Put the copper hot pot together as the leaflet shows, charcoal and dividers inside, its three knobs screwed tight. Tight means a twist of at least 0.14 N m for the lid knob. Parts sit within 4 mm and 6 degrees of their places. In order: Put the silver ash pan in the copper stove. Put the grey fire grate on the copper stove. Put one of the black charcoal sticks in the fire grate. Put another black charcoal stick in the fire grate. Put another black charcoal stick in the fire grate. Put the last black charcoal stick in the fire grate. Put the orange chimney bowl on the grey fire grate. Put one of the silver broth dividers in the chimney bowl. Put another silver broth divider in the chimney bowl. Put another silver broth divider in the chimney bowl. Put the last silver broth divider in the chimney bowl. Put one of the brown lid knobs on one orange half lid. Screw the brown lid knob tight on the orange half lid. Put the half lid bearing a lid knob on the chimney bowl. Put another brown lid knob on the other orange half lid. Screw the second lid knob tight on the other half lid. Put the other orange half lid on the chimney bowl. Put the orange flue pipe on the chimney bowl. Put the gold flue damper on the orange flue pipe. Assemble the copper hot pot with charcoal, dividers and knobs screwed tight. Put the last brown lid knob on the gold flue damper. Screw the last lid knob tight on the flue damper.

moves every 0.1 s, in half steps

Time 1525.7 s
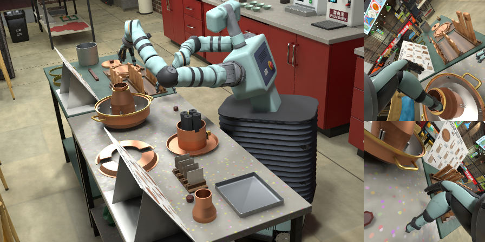C526 R464714782500600500405500532081t513489603i518589604m504590605e507672847 L425660747501600500564500424081t513511603i518411604m503410606e475656678

B482520500
B477526501
B479524501
B487515500
hold
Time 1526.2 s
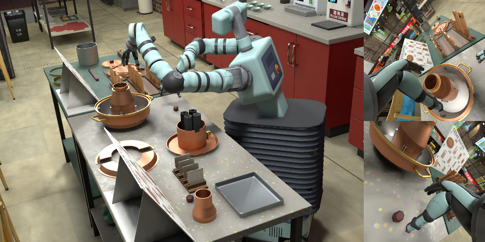C526 R470714766500600501405499532081t513489603i518589604m504590605e511672833 L431660730500600502565501424081t513511603i518411604m503410606e479656664

hold
hold
hold
hold
hold
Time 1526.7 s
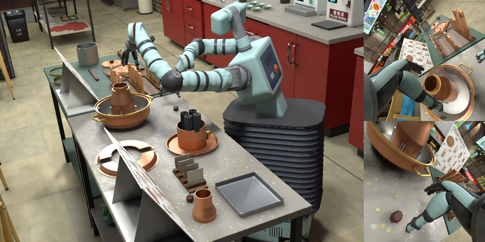C526 R469714768500600500405500532081t513489603i518589604m504590605e511672833 L430660732500600501565500424081t513511603i518411604m503410606e480656664

hold
hold
hold
hold
hold
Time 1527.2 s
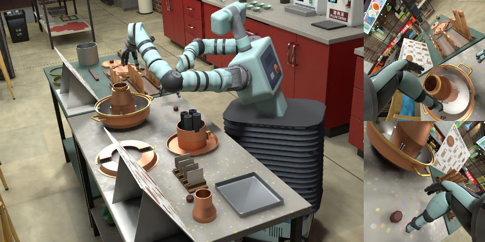C526 R469714768500600500405500532081t513489603i518589604m504590605e511672833 L430660733501600500565500424081t513511603i518411604m503410606e479656664

hold
hold
B505494500
B513483499
B520474499
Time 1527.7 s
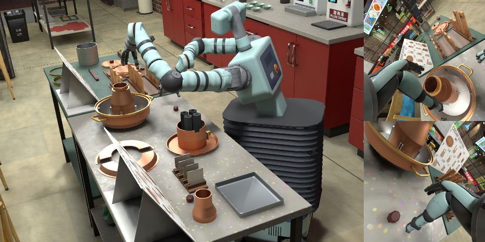C526 R469714769500600501405500532081t513489603i518589604m504590605e510672837 L429660734500600501565501424081t513511603i518411604m503410606e478656669

B522472498
B518478498
B509490499
hold
hold
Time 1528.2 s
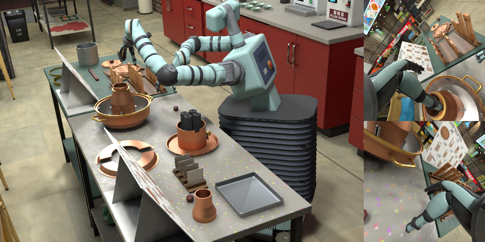C526 R465714784500600500405500533081t513489603i518589604m504590605e507672848 L425660750500600500564500423081t513511603i518411604m503410606e475656680

hold
hold
hold
hold
hold
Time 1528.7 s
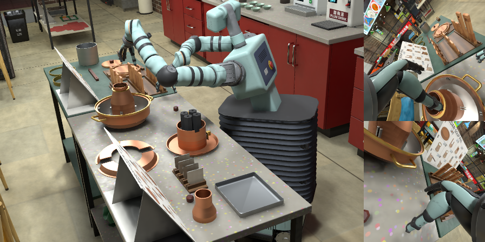C526 R465714784500600500406500533081t513489603i518589604m504590605e507672848 L425660749501600500564500423081t513511603i518411604m503410606e474656680

hold
hold
hold
hold
hold
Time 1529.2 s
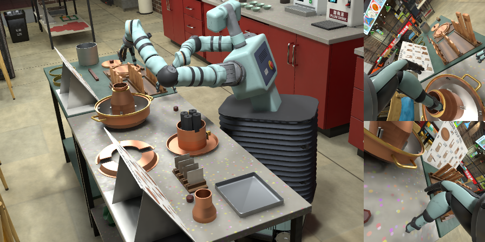C526 R465714784500600500405500533081t513489603i518589604m504590605e507672848 L425660749501600500564500423081t513511603i518411604m503410606e474656680

R503496501
hold
hold
hold
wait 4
B499501500
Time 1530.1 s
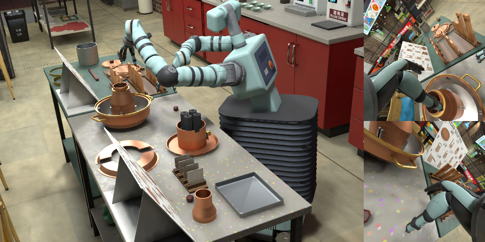C526 R465714784500600500405500533081t513489603i518589604m504590605e507672848 L425660749501600501564500423081t513511603i518411604m503410606e475656680

B493508501
B483518502
B477525502
B477525502
B484518502
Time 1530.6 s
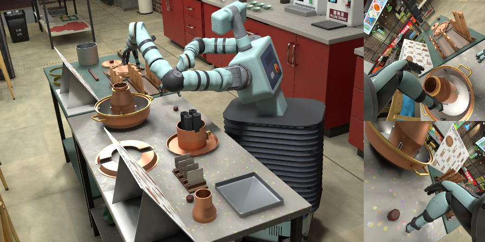C526 R469714770500600500405500532081t513489603i518589604m504590605e511672835 L431659734500600501565501424081t513511603i518411604m503410606e480656667

hold
hold
hold
hold
hold
